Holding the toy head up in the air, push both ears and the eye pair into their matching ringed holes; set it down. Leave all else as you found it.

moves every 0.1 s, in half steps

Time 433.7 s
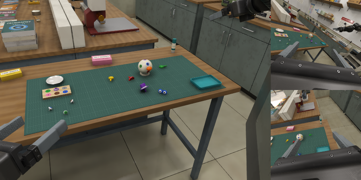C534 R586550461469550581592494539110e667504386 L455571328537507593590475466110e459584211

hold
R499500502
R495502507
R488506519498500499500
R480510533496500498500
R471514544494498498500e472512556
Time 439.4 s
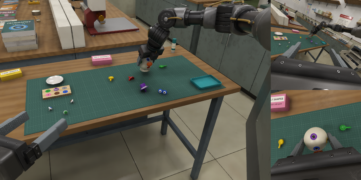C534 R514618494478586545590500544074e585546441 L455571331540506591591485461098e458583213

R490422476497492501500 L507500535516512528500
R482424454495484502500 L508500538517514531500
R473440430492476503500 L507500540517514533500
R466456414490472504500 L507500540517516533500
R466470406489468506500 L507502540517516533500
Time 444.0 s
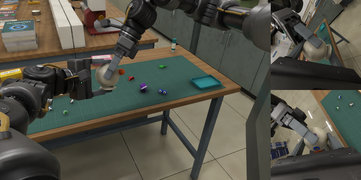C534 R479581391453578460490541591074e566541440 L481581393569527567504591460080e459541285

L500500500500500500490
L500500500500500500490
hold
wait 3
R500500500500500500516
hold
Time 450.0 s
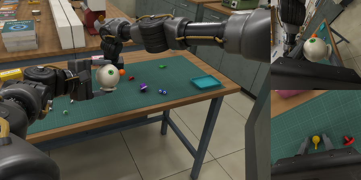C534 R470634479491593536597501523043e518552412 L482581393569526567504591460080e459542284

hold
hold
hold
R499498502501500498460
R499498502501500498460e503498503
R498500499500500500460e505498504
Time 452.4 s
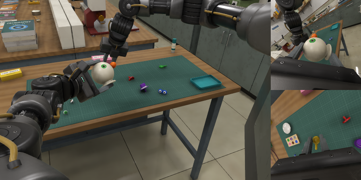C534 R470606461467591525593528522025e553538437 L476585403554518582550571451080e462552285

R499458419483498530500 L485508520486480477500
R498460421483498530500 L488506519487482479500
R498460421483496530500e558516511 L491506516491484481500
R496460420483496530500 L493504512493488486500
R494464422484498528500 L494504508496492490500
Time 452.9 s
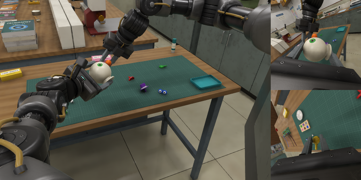C534 R469596441444582513582554519025e569540441 L473586408545518588569556454080e464555286

R491474429486498522500 L497502503498496495500
R488486436489498517500
R485498453 L498498499
R487508469
R490508483499500502500
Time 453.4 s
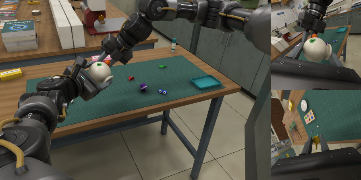C534 R466593427434575507575565515025e571543441 L472587408544517588571554454080e464555287

hold
hold
hold
hold
R501498498
R504498495498500499500
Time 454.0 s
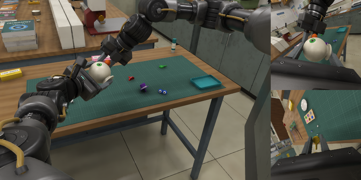C534 R466593426434574507574565515025e571543441 L472587408544517588571554454080e464555287

R506496492
R505496489
R502494490
R500494489
R500496489
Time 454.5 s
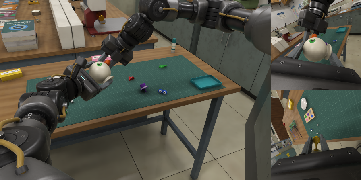C534 R467592424434575506575565514025e571543441 L472587408544517588571554454080e464555287

R503496488
R503496488
R503494488
R504494486 L500500500
R502494486
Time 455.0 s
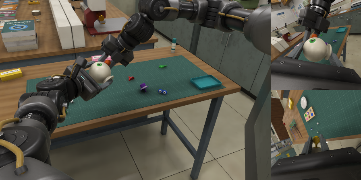C534 R468591422434575507575565514025e570543441 L473587408544517588571554454080e464555286

R503496488
R503494488
R504494486
R502494486
R502494486
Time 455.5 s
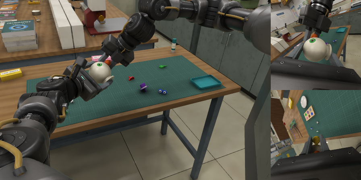C534 R468590420434575507575565514025e569542441 L473586408544517588571554454080e464555286

R501496487
R503496488
R502494486
R502494484
R500500500500500500500 L500500500500500500500
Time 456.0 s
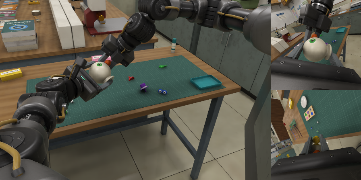C534 R468590419434575508575565514025e569542441 L473586407545517588570554454080e463555286

R500500500498498499500 L500500500
hold
hold
hold
hold
R498498499499498502500
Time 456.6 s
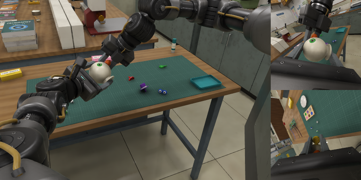C534 R468590419434575507575564514025e569542441 L473586407545517588570554454080e463555286

R499500502
R498500504
hold
hold
hold
R500500500500500500511
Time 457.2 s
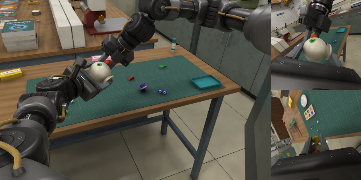C534 R468590419434575506574565515025e570542441 L473586408544517588571554454080e463555286

R501500498
hold
hold
hold
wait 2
R513486501e512484503 Le507494505
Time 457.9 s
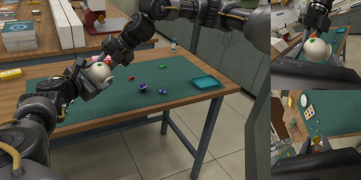C534 R468590419434575506574565515036e570542441 L473586407545517588570554454080e463555286

R527472507
R544464518503496499500
R560470534504490495500
R566486554510482491500
R568508572514474488500
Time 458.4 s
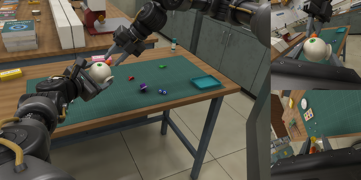C534 R478584424435576505575563520036e582536442 L473586407545517588571554454080e464554286

R566526582516470487500
R564532585518468488507
R563534583518468488500
R563532583518468488500
R563532583518468488500
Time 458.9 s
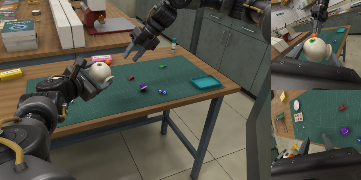C534 R494591445443582500572550548043e596534442 L473586407545517588571554454080e464554286

R563532583518468488500
R563534583518468488500
R563534583519470486500
R562534584519468486500
R560532584518468488500
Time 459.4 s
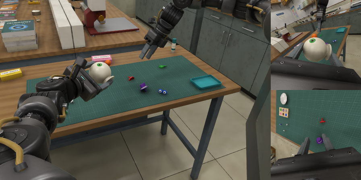C534 R511599466452588499559534573043e599534441 L473586407545517588570554454080e464554286

R562534584519468486500
R564534585519470486500
R562532584519468486500
R562532584519468486500
R560534584519468486500e436500504
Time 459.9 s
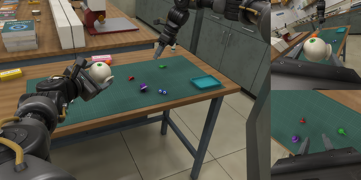C534 R528609490463593500536514592043e591536442 L473586407544517588571554454080e464554286

R557538582518470488500e412502502
R543536568515476491500e398508496
R528534553512484492500e390520489
R518528546511488494500e413530485
R508532542509490495500
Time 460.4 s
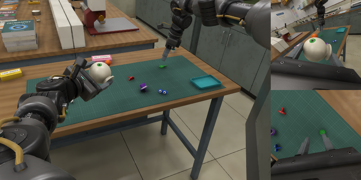C534 R539618506470595504518501598043e567539441 L473586407545517588571554454080e464554286

R499544534506494496500
R491552522
R488548514
R491532507500500500500
R495514502
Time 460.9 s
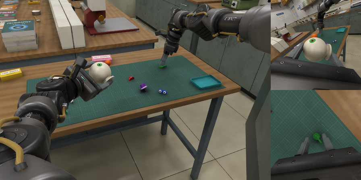C534 R538628512472596506515499599043e563551438 L473586408545517588570554454080e464554286

L501498498
hold
R498502499
hold
hold
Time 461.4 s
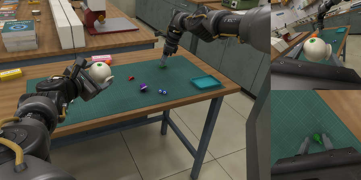C534 R537629512471596506515499599043e563552437 L473586407545517588571554454080e464554286

hold
R500506500e500510500 L501506498e500508500
R500516500e500520500 L501516498e500518500
R500522500e500526500 L500524500e500524500
R500516500 L497516501e500518500
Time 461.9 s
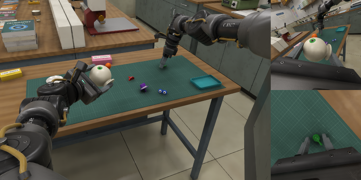C534 R537632512471596506515499599043e563555437 L473589407545517588571554454080e464557286

hold
L501498498
hold
hold
hold
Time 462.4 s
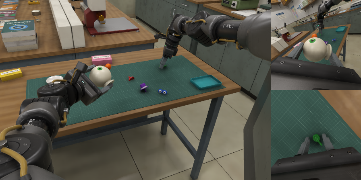C534 R537633512471596506515499599043e563556437 L473590407545517588570554454080e464558286

hold
R498502499500498500500
R496502500
R494504500
R494504500
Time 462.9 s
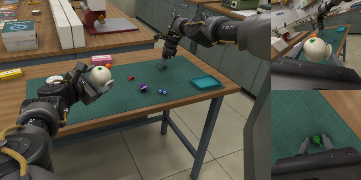C534 R536634512471596505514499599043e563557437 L473590407545517588570554454080e464558286

R496506500499500502500
R500506500
Re511498505
R500504500
R500498500e498504499
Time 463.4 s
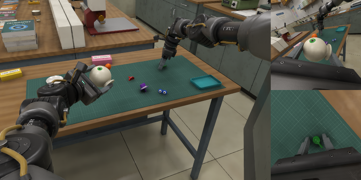C534 R536634512471595505514499599043e565558437 L473590407545517588570554454080e464558286

hold
hold
hold
hold
hold
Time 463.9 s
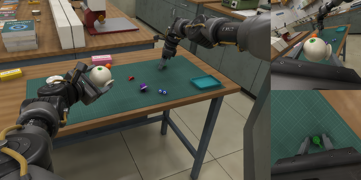C534 R536634512471595505514499599043e564558437 L473590407545517588570554454080e464558286

hold
R500500500500500500460e504492502
R500500500500500500460e506492502
R501498498500500500460
R501498498500500500472
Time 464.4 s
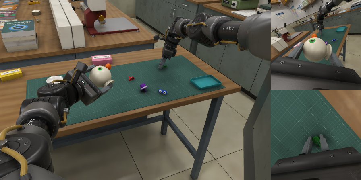C534 R536634512471596505514499599025e565557437 L473590407545517588570554454080e464558286

hold
hold
hold
R502480496e484492498
R502460490e488456508 L501496498503500499500
R500436478 L501492498
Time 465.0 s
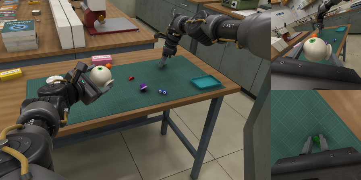C534 R536631512470595505515499599025e563553438 L473590408545516588571554454080e464558286

R498422462496496500500 L499492497504500500500
R484414439491490507500 L501488498505498498500
R468416422486484514500 L500490500505498498500
R453426409481478520500 L500488500507500499500
R445438403477476523500 L500490500507500499500
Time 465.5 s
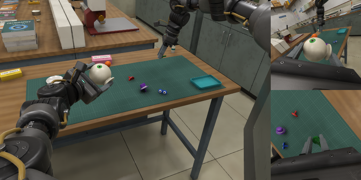C534 R530611497462592495505507600025e578533442 L473587408544512589571555457080e464559286

R439446401477474525500 L498492499505498498500
R438446400477474525500 L498492499505498498500
R439444401477474525500 L499490497505500498500
R440444399477474525500 L501488498507500499500
R442444400476474527500 L498488499507500499500
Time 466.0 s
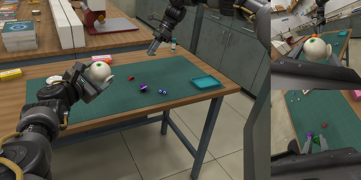C534 R517599476449581471482523596025e586531443 L473586407544508590573556460080e464561285

R442444400476474527500 L500490500505498498500
R443444403477476525500 L500490500505498498500
R444444401477476525500 L500490500505500498500
R444442401476474527500 L498488499507500499500
R444442401476474527500 L500488500507500499500
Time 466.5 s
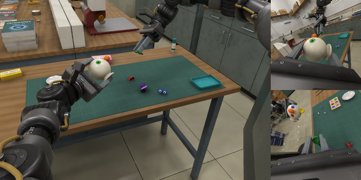C534 R502585451443561446457534584025e587532443 L473583408544502590574556463080e464562285

R443442403477474525500 L500490500505498498500
R444440401478474526500 L500492500505500498500
R445440403478474528500 L499492497505500498500
R449442405477476525500e478518500 L501492498
R449442405477476525500 L500494500503498499500
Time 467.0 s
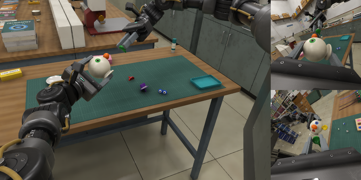C534 R487570425448533422430535562025e582536443 L473581408543497590575557466080e464563284

R449442405477476525500 L500496500
R449446409477476525500
R451452415479478524500
R457470426483482519500
R465488438488488514500
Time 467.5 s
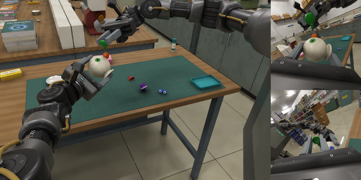C534 R474557403460509409413529540025e570543441 L472580408542497591575557467080e464564284

R475508457492494508500
R484520476
R493516491
R499508497500500500500
hold
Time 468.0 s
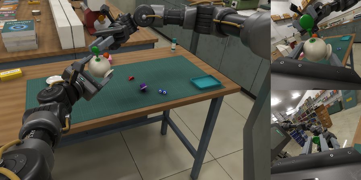C534 R470560397463505407411527537025e566548440 L473580408542497591575557467080e464564284

R501500498
hold
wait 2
R500502500
R499504502
R499506502498500499500
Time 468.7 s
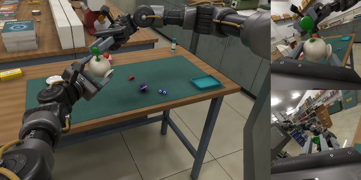C534 R470561397463505407411527537025e566548440 L473580408542497591575557467080e464564284

R499506502
R499506502
R500508504
R500508504
R501508503
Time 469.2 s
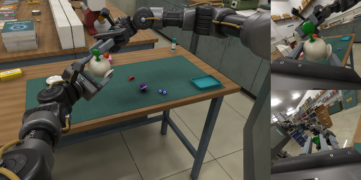C534 R470563398463504407411527537025e565548439 L473580408542497591575557467080e464564284

R499508502
R500510504
R500510504
R500512504
R500512504
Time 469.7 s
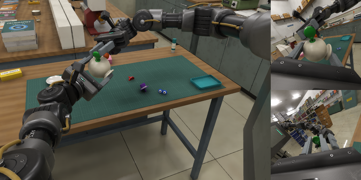C534 R470565399463504407411527537025e565549439 L473581408542497591575557467080e464564284

R500512504
R500510504
R500510504
R500512506
R500512506
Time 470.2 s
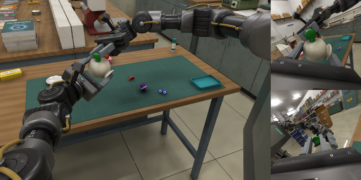C534 R470567400463503407411527536025e564550439 L472581408542497591575557467080e464564284

R500512506 L501492498
R500510504
R500510504
R500512504
R500514506
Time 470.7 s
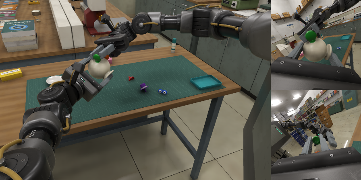C534 R470568400463503407411527536025e564550439 L472581408542498591575557467080e464564284

R501514507 L502490496504502500500
R501514507
R500498500503502499500 L500498500500500500500
hold
R501498498
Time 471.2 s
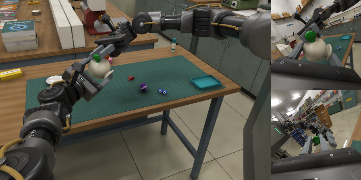C534 R470568400463504407411527537025e564550439 L472582408542498591575557466080e465563285

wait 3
R501498498
R501496498
hold
R501496498
hold
hold
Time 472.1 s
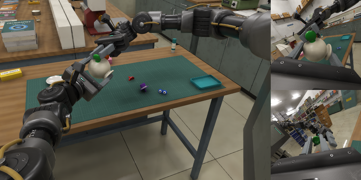C534 R470568400463504407411527537025e564550439 L472581408542498591575557467080e465563284

R501500498500500500511
hold
hold
R500500500
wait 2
L501498498
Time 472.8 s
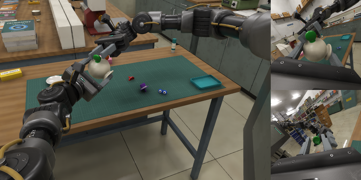C534 R470568400463504407411527537036e564550439 L472582408542498591575557466080e465564284

hold
hold
hold
R508496516
R518492534
R530492554507498499500
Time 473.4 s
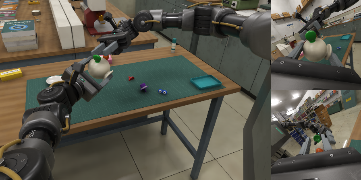C534 R473567405463504407411527537036e565548439 L472582408542498591575557466080e464563284

R540500560515498495500
R544514551527496492500
R546530534535496489500
R545536523538494488500
R544540520540494488522
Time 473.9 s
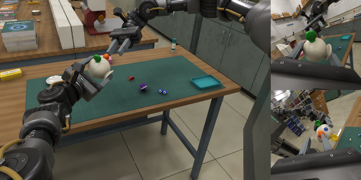C534 R483572415466527410412525540036e568532441 L472582408542498591575557466080e464563284

R544542520540494488500
R544542520540494486500
R544540520540494486500
R543538522540494488500e502462494
R543540522540494488500e500478494
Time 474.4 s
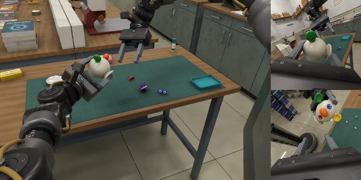C534 R494582420474559424412519544058e570518440 L472582408542498591575557466080e464563284

R543540522540492486500e504488500
R543538522540494486500e509492499
R543536522540494486500e511494500
R542536524540494488500e515490500
R544536525540494488500
